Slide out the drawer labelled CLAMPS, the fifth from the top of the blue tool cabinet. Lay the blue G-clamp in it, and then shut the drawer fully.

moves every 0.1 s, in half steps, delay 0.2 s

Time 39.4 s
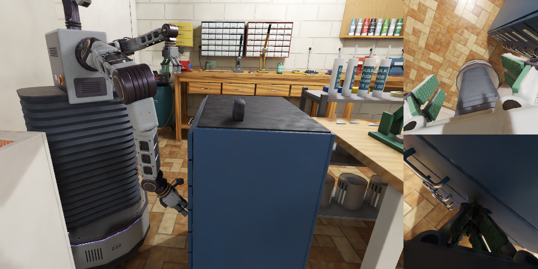C520 R486664458557579522534501406000e451522418 L454528600499600500564501423112e371492652

R424470498500502498540
R416466499500500498540
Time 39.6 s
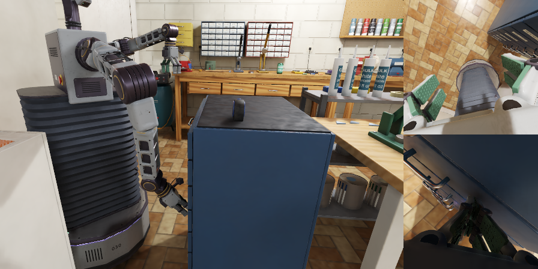C520 R485663458557579522535501406001e451521418 L454528600499600500564501423112e371492652

R413466500500500498524
R419468501
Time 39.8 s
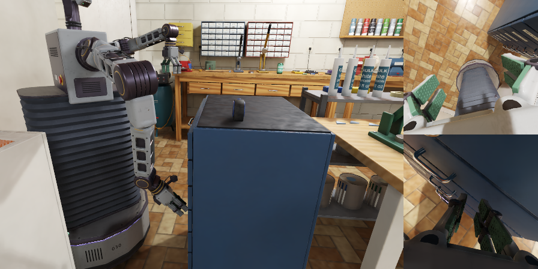C520 R477660458558579521534500406036e452518418 L454528600499600500564501423112e371492652

R427474499
R443478500
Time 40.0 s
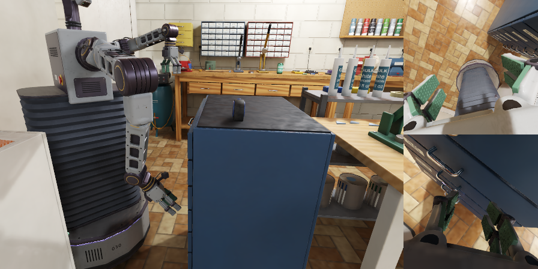C520 R468656458558578521534500406060e452516418 L454528600499600500564501423112e371492652

R467486500
hold
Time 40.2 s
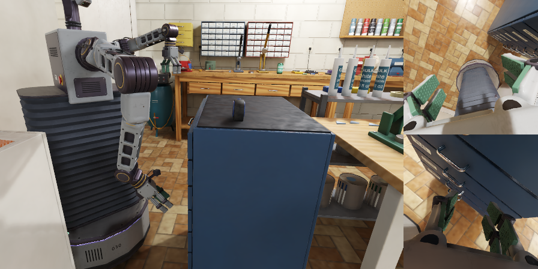C520 R460653458559578521534500406060e452515418 L454528600499600500564501423112e371492652

hold
hold
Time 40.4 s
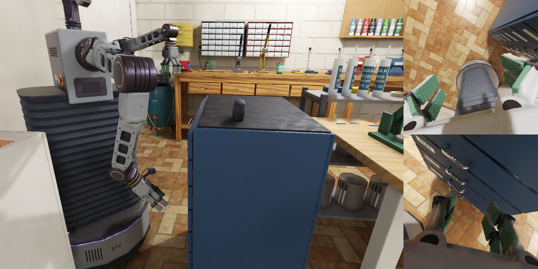C520 R457652458559578521534500406060e452515418 L454528600499600500564501423112e371492652

hold
hold
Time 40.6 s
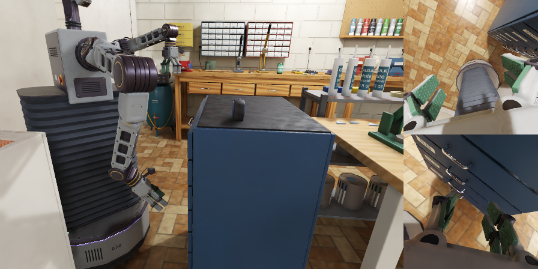C520 R457652458559578521534500406060e452515418 L454528600499600500564501423112e371492652

hold
hold
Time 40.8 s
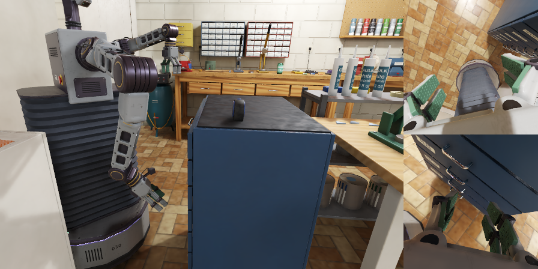C520 R457652458559578521534500406060e452515418 L454528600499600500564501423112e371492652

hold
hold
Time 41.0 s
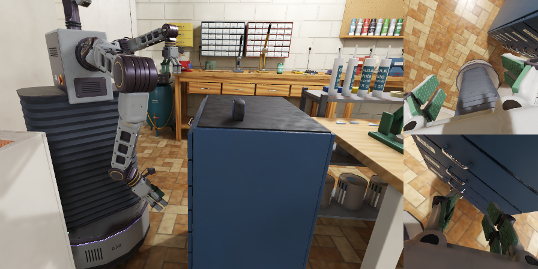C520 R456652458559578521534500406060e452515418 L454528600499600500564501423112e371492652

hold
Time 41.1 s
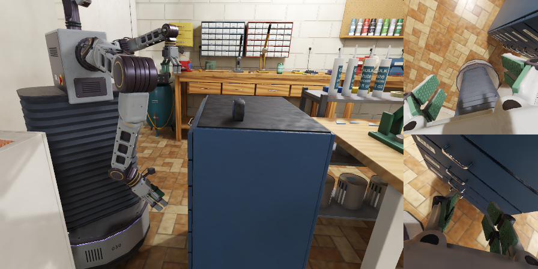C520 R456652458559578521534500406060e452515418 L454528600499600500564501423112e371492652

hold
hold
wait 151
done
